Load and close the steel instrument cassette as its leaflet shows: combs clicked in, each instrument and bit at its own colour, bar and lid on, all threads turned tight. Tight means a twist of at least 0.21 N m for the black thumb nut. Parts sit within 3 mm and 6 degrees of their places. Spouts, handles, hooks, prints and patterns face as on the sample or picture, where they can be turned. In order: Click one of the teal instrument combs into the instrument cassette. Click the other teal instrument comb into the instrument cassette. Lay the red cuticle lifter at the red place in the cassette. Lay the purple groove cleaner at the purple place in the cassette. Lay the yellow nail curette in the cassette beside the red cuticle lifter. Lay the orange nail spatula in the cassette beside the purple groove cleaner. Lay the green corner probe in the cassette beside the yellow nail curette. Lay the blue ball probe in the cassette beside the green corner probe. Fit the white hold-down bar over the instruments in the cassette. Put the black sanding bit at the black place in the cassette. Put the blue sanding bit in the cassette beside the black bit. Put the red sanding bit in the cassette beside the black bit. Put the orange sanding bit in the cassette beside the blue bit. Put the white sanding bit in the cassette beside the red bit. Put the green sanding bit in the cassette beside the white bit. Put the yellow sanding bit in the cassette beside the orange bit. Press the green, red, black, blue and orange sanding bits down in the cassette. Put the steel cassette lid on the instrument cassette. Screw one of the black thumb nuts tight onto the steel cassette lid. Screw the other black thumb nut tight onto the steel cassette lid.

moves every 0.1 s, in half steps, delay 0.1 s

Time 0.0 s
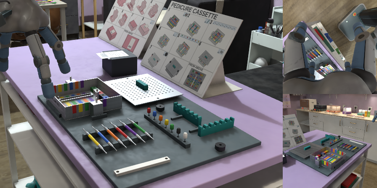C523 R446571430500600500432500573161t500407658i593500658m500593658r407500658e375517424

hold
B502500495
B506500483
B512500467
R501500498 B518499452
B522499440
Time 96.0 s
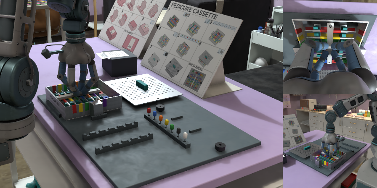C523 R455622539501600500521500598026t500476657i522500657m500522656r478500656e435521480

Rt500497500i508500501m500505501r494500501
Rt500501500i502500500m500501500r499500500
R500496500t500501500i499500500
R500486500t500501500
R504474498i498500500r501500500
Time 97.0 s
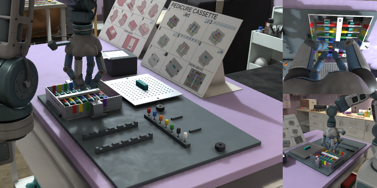C523 R468613530501600500521500598022t500480658i520500658m500521657r479500657e435520473

R592498436t500504498i493500497m500494497r506500497
R593500434t500501500i499500500m500499500r501500500
R593500434t500504498i493500497m500494497r506500497
R594500433t500509496i486500493m500486494r514500494
R595500436501502498500t500514492i479500487m500479488r521500488
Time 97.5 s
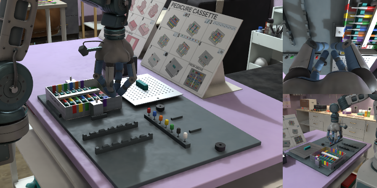C523 R490613514500600500522500598009t500486655i512500655m500513654r487500654e442521469

R595500436t500496502i507500503m500505503r495500503
R593500434t500493504e542522488
R593500434
R590502435498502499500
R587504440
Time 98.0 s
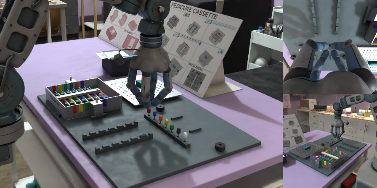C523 R515613497499600500523500597017t500482658i518500657m500518657r483500657e454526466

R581508446
R568514452
R551518465
R534518478
R520516486
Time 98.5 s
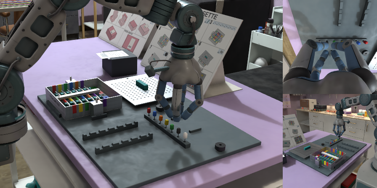C523 R531617486499600500524500597018t500481658i518500657m500518657r482500657e465532465

R511514493
hold
R502504501
hold
R500500500
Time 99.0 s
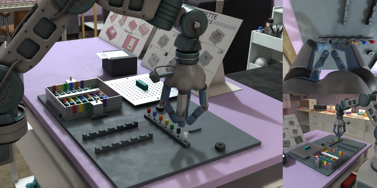C523 R533619485500600500524500597018t500481658i518500657m500518657r482500657e466533465

hold
hold
R495506501497500501500
R488516500490500501500
R486524501490500501500
R490528501493500500500
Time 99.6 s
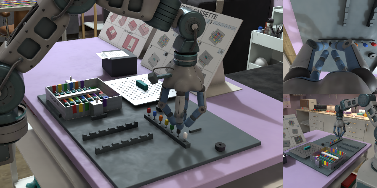C523 R531622485499600495524505597018t500481658i518500657m500518657r482500657e466534467

R497524498
R498516499497500501500
R498508499
hold
hold
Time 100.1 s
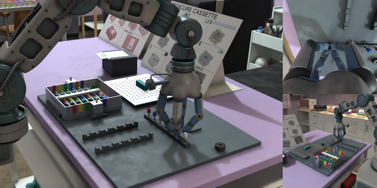C523 R530626484499600493524507597018t500481658i518500657m500518657r482500657e467534468

Rt500503500i498500500m500498500r501500500
Rt500505500i495500500m500496500r504500500
Rt500506500m500496500
Rt500506500i495500500m500496500r504500500
Rt500506500i495500500m500496500r504500500
Rt500500499i495500500m500501500r499500500
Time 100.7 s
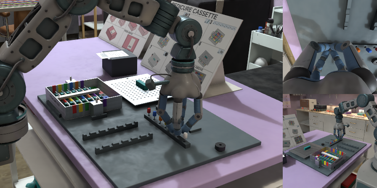C523 R530626484499600493524507597008t500488659i513500658m500515658r486500658e467534468

Rt500505496i493500496m500493496r506500496
Rt500511493i486500491m500484491r515500491
Rt500513493i483500489m500481489r519500489
Rt500511495i486500491m500484491r516500492
Ri486500491
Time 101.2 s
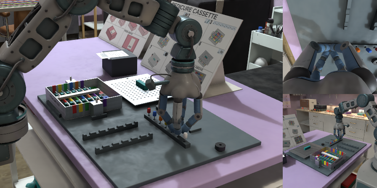C523 R530626484499600493524507597005t500489657i511500657m500513657r487500656e467534468

Ri485500491m500484491r516500491
Rt500511494m500483491
Ri484500491r517500491
R502498501t500512493i484500490m500482489r517500490
R502488501i483500490r518500490
R499474502m499481489
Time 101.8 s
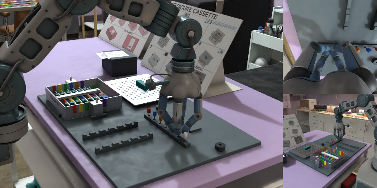C523 R530625484499600493524507597005t500489657i511500657m500513657r487500657e467534468

R498456503i482500489r519500489
R496446507m499480489
R490452513t500513493m499480488
R481462524i481500489m499479488r520500488
R464474541502500501500i481500488m499479487e476490504
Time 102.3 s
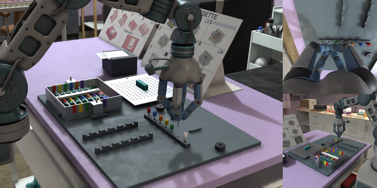C523 R529614486499600493524507597005t500489657i511500657m500513657r487500657e463530469

R448484560m499479487
R438492572501500503500t500514492i480500487r521500487
R433496581m499478487
R431498584501500503500
R430498582502500504500
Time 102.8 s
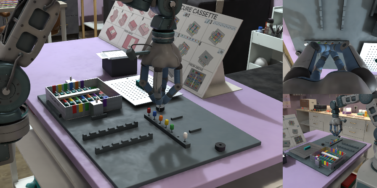C523 R514611504498600494524506597005t500489657i511500657m500513657r487500657e454526473

R430500582
R430502582
R429500583502500504500
R430500582
R432500583e488502532
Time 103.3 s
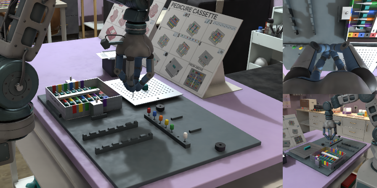C523 R495611526496600495524506597005t500489657i511500657m500513657r487500657e449524481

R433502581501500503500e490510532
R436508576502500504500i480501488m499478487r521501487e494508534
R445516565i480501488m499478487r521501487
R456522553i480501488m499478487r521501487
R467524539i480501488m499478487r521501487
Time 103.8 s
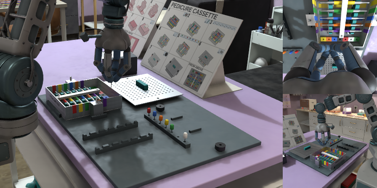C523 R478613545495600496524505597005t500489657i511500657m500513657r487500657e447526490

R478524524502500501500i480501488m499478487r521501487
R487520513i480501488m499478487r521501487
R494514506i480501488m498478487r521501487
R498508503i480501488m498478487r521501487
Rt500513493i480501488m498478487r521501487
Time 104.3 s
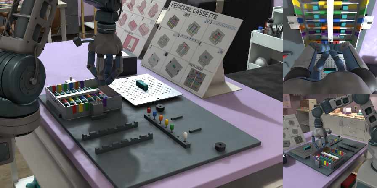C523 R474618550494600496524505597005t500489657i511500657m500513657r487500657e447527493

Ri480501488m498478487r521501487
Ri480501488m498478487r521501487
Ri480501488m498478487r521501487
Ri481501488m498479487r520501487
R500504500t499510495i485501491m498482490r517501490
R498510499t499508496i487501493m498485492r514501492
R498514499i489501494m498487493r513501494
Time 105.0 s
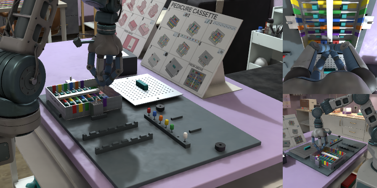C523 R474619551494600496524505597005t500489657i511500657m500513657r487500656e447527494

R498514499t499507497i490501495m498488494r512501494
R498512499t499506497i491501495m498488494r511501494
R498510499i492501496m498490495r510501495
Rt500503499i496500498m499495498r504500498
Rt500499500i501500500m500501500r499500500
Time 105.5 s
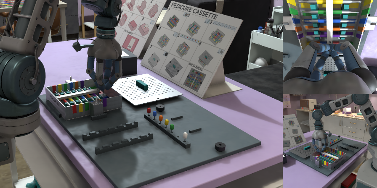C523 R474622550494600496524505597006t500489657i512500657m500513657r487500657e447528494

Rt500497500i502500500m500503500r497500500
Rt500495500i504500500m500505500r495500500
Rm500504500r496500500
Ri503500500
Rt500496501m500504501r496500501
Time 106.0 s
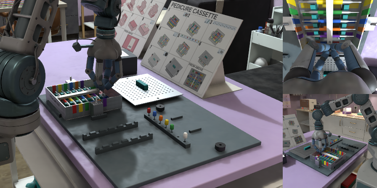C523 R473622550494600496524505597009t500487656i515500657m500515656r485500656e447528494

Rt500495502i502500500m500505502r495500502
hold
Rt500494502m500506502r494500502
Ri499500500
Rt500493503i499500500m500507503r493500503
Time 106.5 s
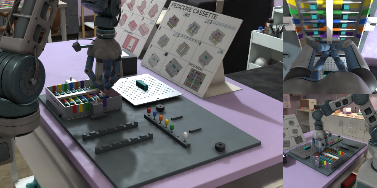C523 R473622550494600496524505597010t500486656i517500657m500516656r484500656e447528494

Rm500507503r493500503
Rt500493504m500508503r492500503
Rt500489504i502500500m500511503r489500503
Rt500488504m500512503r488500504
R502500501t500486504i502500500m500513503r487500504
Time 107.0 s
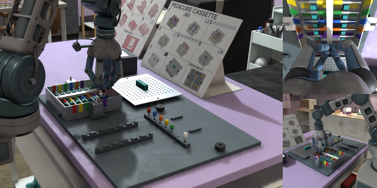C523 R473622550494600496524505597011t500486656i518500657m500516655r484500655e447528494

R503490502t500485504m500514504r486500504
R506480501t500484505i501500500r486500504
R510474499t500494502m500512504r488500504
R517478491t500504498i499500499m500501500r499500500
R526484476501500498500t500510496i494500498m500490496r511500496
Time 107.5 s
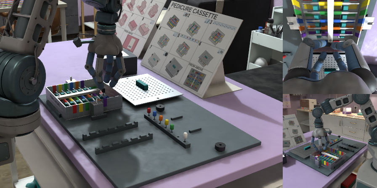C523 R475617549494600496524505597037t500473659i519500657m500529659r471500659e447527492

R543490460t500508498i500500501m500492498r509500498
R559494444502500497500i501500501m500494500r506500500
R571498436m500497501r502500501
R575498429502500497500t500502500i497500499m500497499r503500499
R578500425t500501500i501500500m500499500r501500500
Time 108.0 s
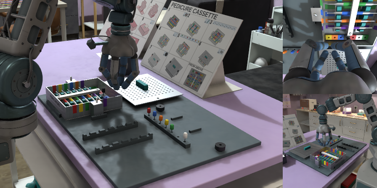C523 R491616535496600498524503597019t500481657i517500657m500519657r481500658e450526484

R578500425502500497500
R575502429
R572502434500500496500e521512473
R563504442500500496500e521514477
R550506451e519512481
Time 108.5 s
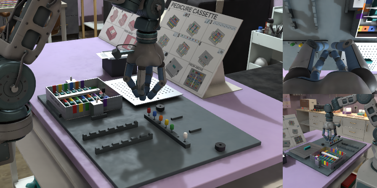C523 R510616517499600500524501597018t500482657i519500657m500519657r481500658e456528477

R539508463501500498500
R526510476
R516510484
R509506493
R504504498
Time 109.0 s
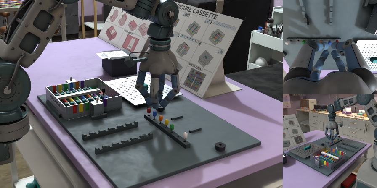C523 R517619511499600500524500597018t500482657i519500657m500519657r481500658e459530474

R503502499
hold
hold
hold
R493510500494500499500
R487520502488500500500
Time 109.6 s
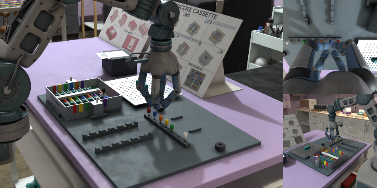C523 R517620510500600499524501597018t500482657i519500657m500519657r481500658e459530475

R487528502490500501500
R493528500493500500500
R497522498
R498514499
hold
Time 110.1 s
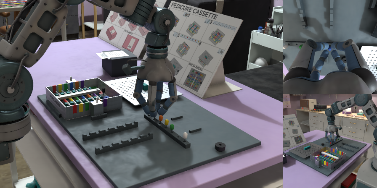C523 R515626510499600493524507597018t500482657i519500657m500519657r481500658e460532479

hold
Rt500504500i496500500m500495500r506500500
hold
Rt500504500i496500500m500495500r506500500
Rt500504500i495500500m500495500r506500500
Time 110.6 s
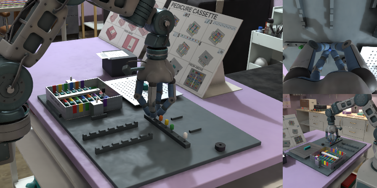C523 R515626510500600493524507597010t500486657i515500657m500515658r487500658e460532478

Rt500504500m500495500r506500499
Rt500502499i496500498m500495498r505500497
Rt500507495i488500492m500487492r514500491
Rt500513492i480500487m500479486r521500486
Rt500514492i479500487m500478486r523500486
Rt500513493m500479487
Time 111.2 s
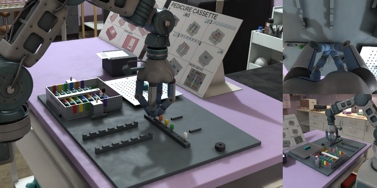C523 R515626510500600493524507597005t500488656i513500657m500512657r489500657e460532478

Rr521500487
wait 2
R499490502
R499476502
R497456505
R491442511
R473444526502502501500
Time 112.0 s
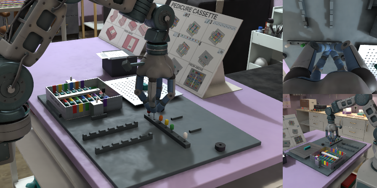C523 R514619511500600493524507597005t500488656i513500657m500512657r489500657e458529478

R454456542
R434472559503500499500
R420484571504498500500
R415494575504500500500
R415500575504500500500
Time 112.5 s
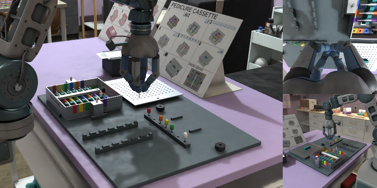C523 R499611525500600496524504597005t500488656i513500657m500512657r489500657e449524480

R419508573504500500500e475500515
R426514565504500500500
R440522553504500500500
R454526542
R470526526
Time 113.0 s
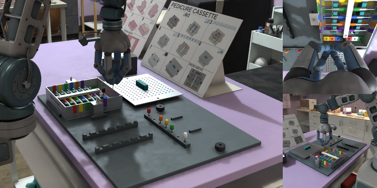C523 R480614542501600499524501597005t500488656i513500657m500512657r489500657e444524485

R482522515
R490516508
R495510504
hold
hold
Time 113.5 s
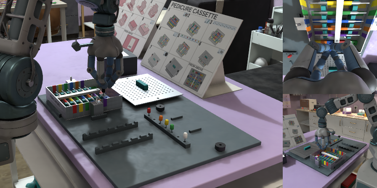C523 R476619545500600499524501597005t500488656i513500657m500512657r489500657e444525487

hold
R501508498t500510494i483499490m500483489r518499489
R501514498502500501500t500508495i486499492m500485491r515499491
R500516500t500507496i488499493m500487492r513499492
R500514500t500506497i489499494m500488493r512499493
R500512500i490499495m500489494r511499494
